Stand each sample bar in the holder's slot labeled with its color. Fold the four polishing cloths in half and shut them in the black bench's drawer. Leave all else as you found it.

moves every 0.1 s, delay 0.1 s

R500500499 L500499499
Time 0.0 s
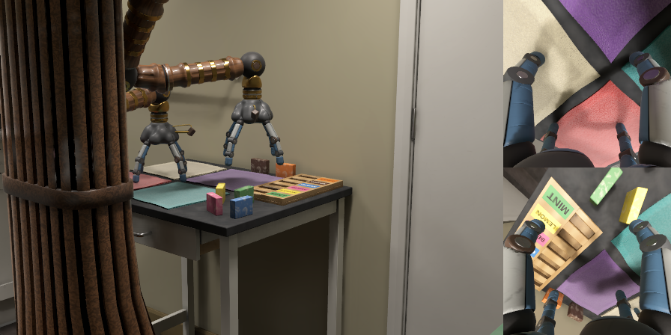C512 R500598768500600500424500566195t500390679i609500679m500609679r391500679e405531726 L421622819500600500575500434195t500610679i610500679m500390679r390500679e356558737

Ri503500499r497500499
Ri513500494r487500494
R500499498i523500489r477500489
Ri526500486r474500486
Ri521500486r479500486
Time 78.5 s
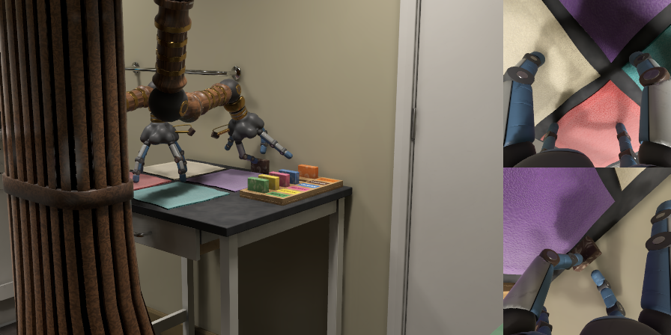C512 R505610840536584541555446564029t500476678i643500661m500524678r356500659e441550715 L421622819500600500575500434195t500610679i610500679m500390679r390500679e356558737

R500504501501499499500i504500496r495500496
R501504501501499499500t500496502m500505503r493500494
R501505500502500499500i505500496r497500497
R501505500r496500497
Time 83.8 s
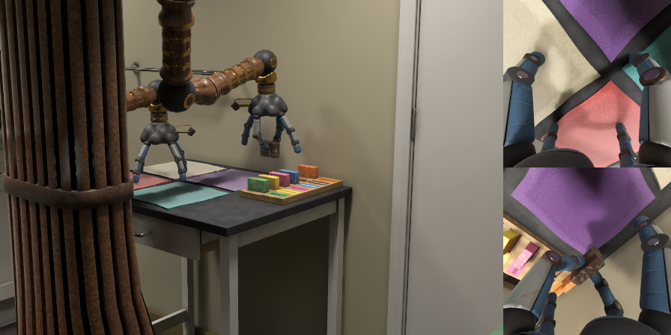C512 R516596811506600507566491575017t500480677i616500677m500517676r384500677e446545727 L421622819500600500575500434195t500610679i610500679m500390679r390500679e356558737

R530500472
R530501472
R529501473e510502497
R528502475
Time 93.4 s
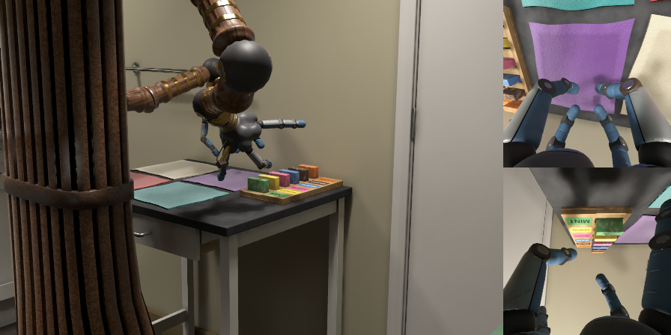C512 R508590735553559561474442578060t500460679i646500658m500540679r354500657e495519595 L478603826516598486401514491049t500535679i534500678m500466678r466500678e387555771

L499499500
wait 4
R498499500 L498499500
hold
L498499500
L498499500
hold
Rm500501500
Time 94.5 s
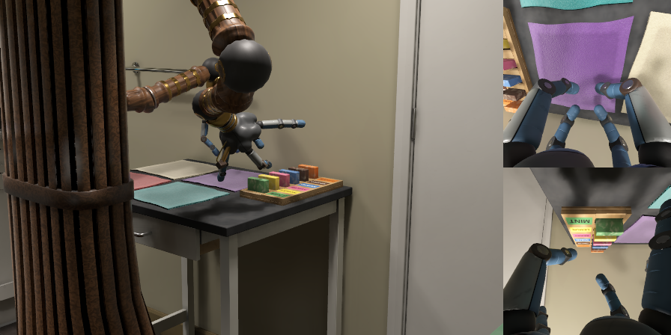C512 R507590735553558561474442577060t500460679i646500658m500540679r354500657e495519595 L478603826516598487401515492049t500535679i534500678m500466678r466500678e387555771

Rt500490503i495500503m500510503r505500504
Rt500471506i484500512m500533506r516500512
Rt500449504i473500517m500553504r528500518
Rt500448498i471500516m500556497r530500517
Rt500462494m500539494r521500510
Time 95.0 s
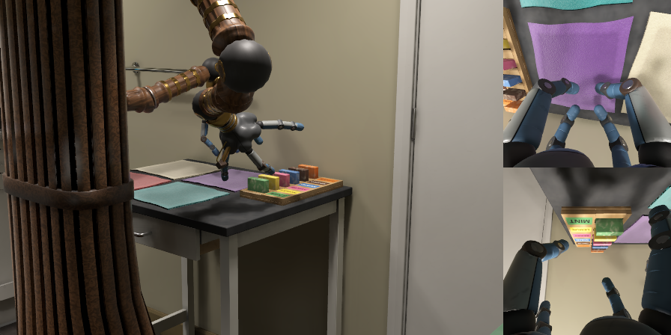C512 R508590735553558561474442577122t500429685i630500669m500571685r369500669e495519595 L478603826516598487401515492049t500535679i534500678m500466678r466500678e387555771

Rt500481495
Rt500492497
Rt500497499m500502499
Rt500499500
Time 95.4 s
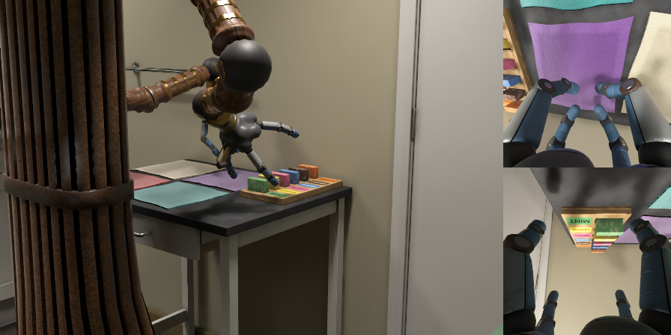C512 R508590735553558561474442577195t500391679i611500679m500609680r390500679e495519595 L478603826516598487401515492049t500535679i534500678m500466678r466500678e387555771

B498500500
B488501500
R498499500 B474503500
L496497497500500500500 B459505500
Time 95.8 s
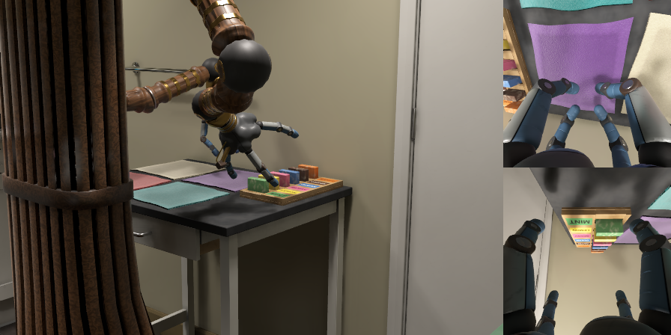C512 R507590734553559561474443578195t500390679i610500679m500610679r390500679e494519594 L477603825516598487401515492049t500535679i534500678m500466678r466500678e386555770

B449506500
B443507501
B443507501
B448506500
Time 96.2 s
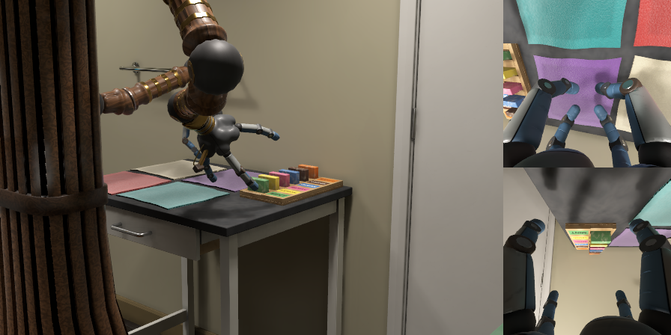C512 R490590719553558562474442577195t500390679i610500679m500610679r390500679e478519579 L460602810516598487401515492049t500535679i534500678m500466678r466500678e370556755

R502501503500500500500 B457505500
L502502503 B470503500
B485502500
B495503500
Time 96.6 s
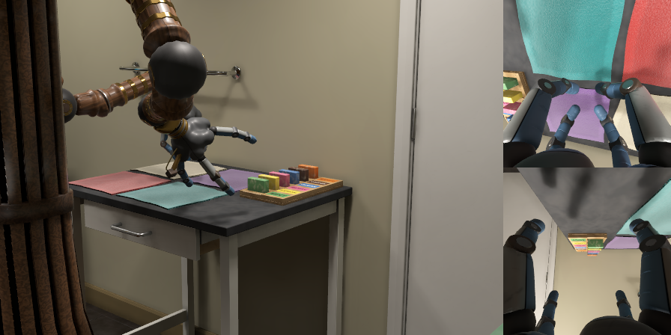C512 R476590706553558562473442577195t500390679i610500679m500610679r390500679e464519567 L446602797516598487401515492049t500535679i534500678m500466678r466500678e356555743

B496510500
B492521500
B486532500
B481541500
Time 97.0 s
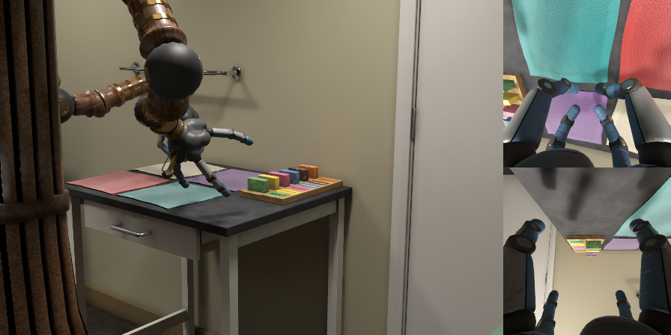C512 R473591707553559562474442577195t500390679i610500679m500610679r390500679e459519568 L443603799515598487401514492049t500535679i534500678m500466678r466500678e351555744

B477548500
B475554500
R501501500 B474557500
B474559499
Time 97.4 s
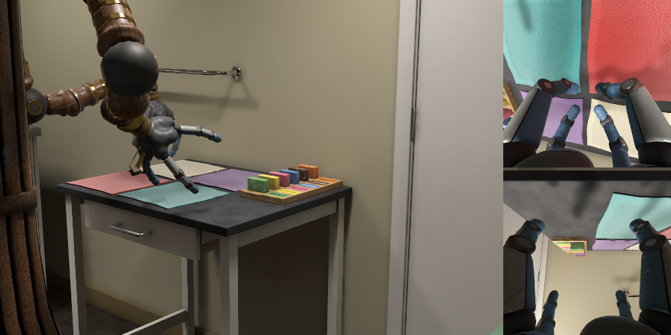C512 R449590713553558562473442577195t500390679i610500679m500610679r390500679e437519574 L419603805516598487401515492049t500535679i534500678m500466678r466500678e329555750

B475559499
B475558500
B476554500
B478548500
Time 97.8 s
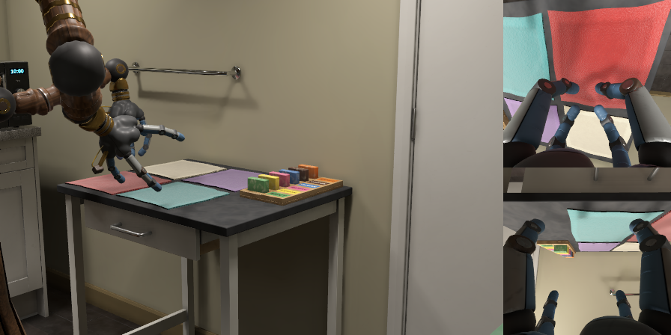C512 R423590722553558562474442577195t500390679i610500679m500610679r390500679e410519582 L393603813516598486401515492049t500535679i534500678m500466678r466500678e303555758

B482541500
B485533500
B490523500
B494512500
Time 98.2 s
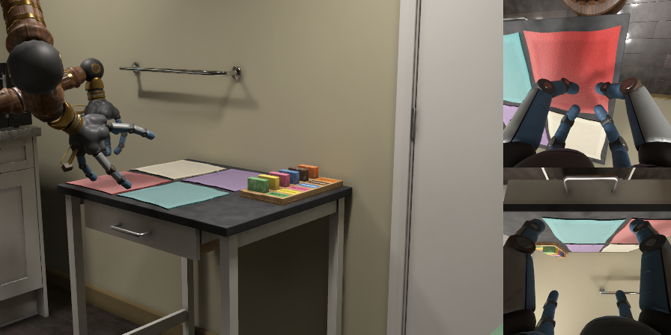C512 R403590728553558561474443577195t500390679i610500679m500610679r390500679e390519588 L373603819516598486401515492049t500535679i534500678m500466678r466500678e283555764

hold
hold
hold
hold
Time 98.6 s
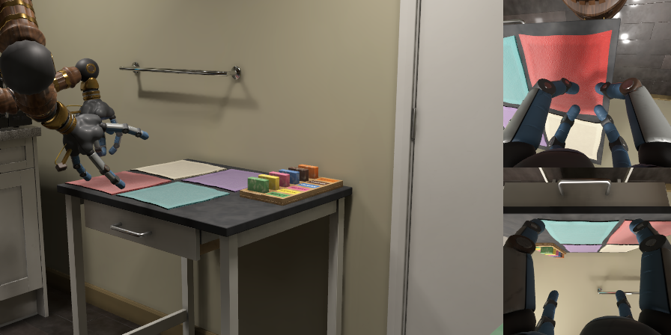C512 R400590728553558561474442577195t500390679i610500679m500610679r390500679e387519589 L370603820516598486401515492049t500535679i534500678m500466678r466500678e280555765

hold
hold
hold
hold
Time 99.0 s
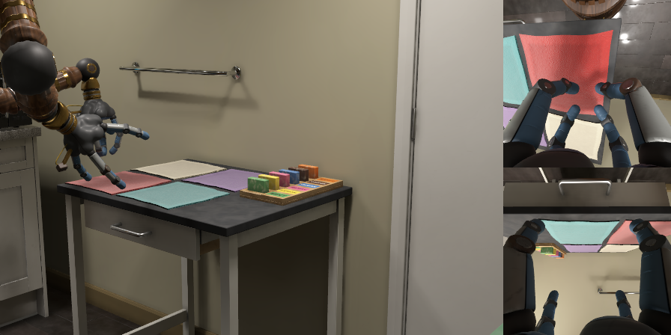C512 R400590728553558562474442577195t500390679i610500679m500610679r390500679e387519589 L370603820516598487401515492049t500535679i534500678m500466678r466500678e280555765

hold
R498501499t500505500i494500500m500495500r505500500
R497502498t500511500i489500500m500489500r511500500
R496503498501500499500t500511500i489500500m500489500r512500500
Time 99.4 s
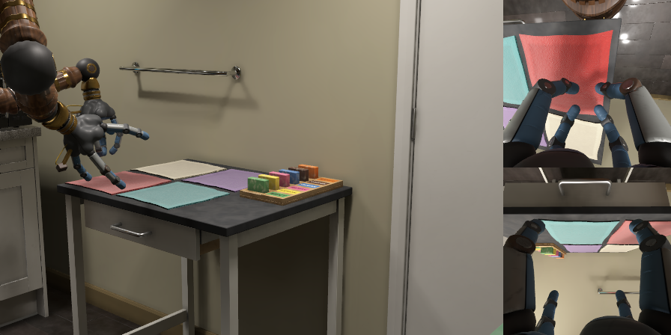C512 R400590728553558562474442577195t500392679i608500679m500608679r392500679e387519589 L370603820516598487401515492049t500535679i534500678m500466678r466500678e280555765

R496504497t500509500i489500500m500490500r511500500
R496506496501500499500t500506500i489500500m500490500r511500500
R496508496501500499500t500505500i489500500m500490500r511500500
R495508495502500498500t500505500i489500500m500490500r512500500
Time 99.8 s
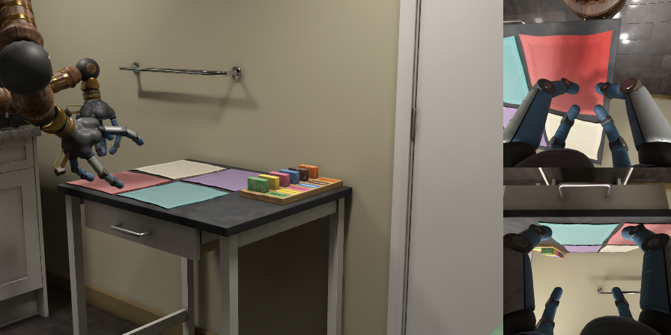C512 R399593727554557562473442577169t500405679i593500679m500594679r407500679e385519588 L370603820516598486401515492049t500535679i534500678m500466678r466500678e280555765

R495509494t500507500i489500500m500490500r512500500
R494511493502500498500t500508500i489500500m500489500r512500500
R493512493502500498500t500508500i489500500m500489500r512500500e494501499
R493512493502500498500t500508500i489500500m500489500r512500500
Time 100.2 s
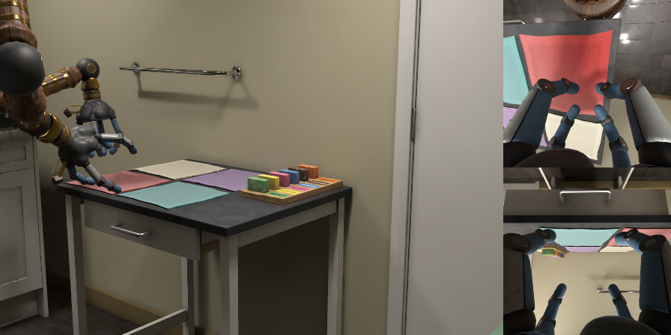C512 R397597725555554564472440575148t500413679i579500679m500581679r422500679e381519586 L370603820516598486401515492049t500535679i534500678m500466678r466500678e280555765

R493512493t500509500i489500500m500489500r512500500
R494513493502500498500t500509500i488500500m500489500r512500500
R494513493502500498500t500509500i488500500m500488500r512500500
R494513494502500498500t500509500i488500500m500488500r512500500
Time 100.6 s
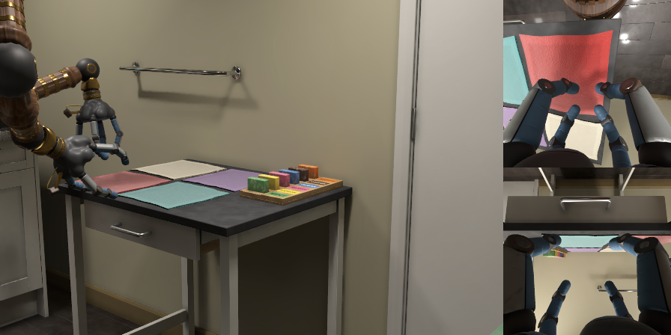C512 R395602722557550565470439573123t500425679i566500679m500567679r437500679e378520586 L370603820516598486401515492049t500535679i534500678m500466678r466500678e280555765

R495513495502500498500t500511500i487500500m500487500r512500500
R495514495t500512500i487500500m500487500r512500500
R496514496501500499500t500513500i487500500m500487500r512500500
R497514497502500499500t500513499i487500499m500487499r513500499e501506505
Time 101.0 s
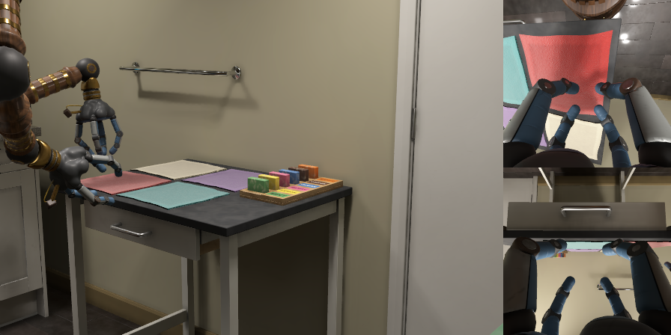C512 R393609719558547566468438572094t500438680i550500679m500552679r451500679e375522586 L370603820516598487401515492049t500535679i534500678m500466678r466500678e280555765

R498515498502500498500t500514499i489500499m500487499r506500499
R498515498t500513500i494500500m500494500r505500500
R498515498501500499500t500512500i496500500m500495500r504500500
R498515499502500499500t500501499m500497499r502500499
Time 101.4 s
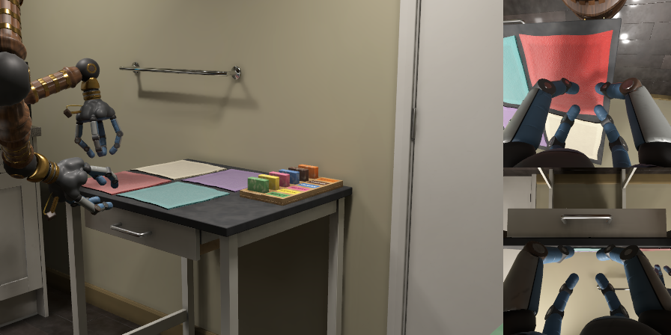C512 R393615718559544568467437570063t500456679i537500679m500538679r462500678e374525589 L370603820516598487401515492049t500535679i534500678m500466678r466500678e280555765

R498515499t500505497i489500496m500488496r511500496
R498515499501500499500t500505500i499500500m500499500r501500500
R499515499501500498500t500506499i494500497m500495498r505500498
R499516500501500498500t500510497i488500495m500488495r512500495
